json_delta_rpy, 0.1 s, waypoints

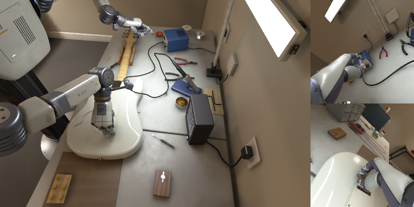R 509 -121 80, 0 1 -100, 29 -96 0, 5, tips 15 35 124, 24 52 125, 6 56 126, -11 43 56, -22 42 51. L 430 464 138, 32 20 -93, -79 -48 -37, 0, tips 33 -78 94, 29 -110 121, 5 -40 64, -10 -37 59, -22 -37 54. Base. Camera 791 -405 716, -19 58 -79, 95 31 0

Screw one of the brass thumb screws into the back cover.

{"right": {"position": {"x": 0.1, "y": -1.1, "z": 0.1}, "rotation": {"roll": 0.0, "pitch": 0.0, "yaw": 1.5}, "grip": 0.09, "thumb": {"thumb_x": 0.1, "thumb_y": -2.6, "thumb_z": -0.2}, "index": {"index_x": -0.1, "index_y": 3.3, "index_z": -0.1}, "middle": {"middle_x": 0.1, "middle_y": 3.5, "middle_z": 0.0}, "ring": {"ring_x": -0.2, "ring_y": 0.3, "ring_z": -0.1}, "little": {"little_x": 0.4, "little_y": 0.0, "little_z": -0.1}}, "left": {"position": {"x": 0.5, "y": 0.0, "z": 0.3}, "rotation": {"roll": -0.2, "pitch": -0.1, "yaw": 0.0}, "thumb": {"thumb_x": 0.3, "thumb_y": -0.2, "thumb_z": 0.3}, "index": {"index_x": -0.1, "index_y": -0.4, "index_z": -0.3}, "middle": {"middle_x": 0.0, "middle_y": 0.0, "middle_z": -0.1}, "ring": {"ring_x": -0.1, "ring_y": -0.1, "ring_z": -0.1}, "little": {"little_x": 0.2, "little_y": 0.1, "little_z": 0.3}}, "base": {"forward": 0.0, "left": -0.1, "turn_left": 0.0}}
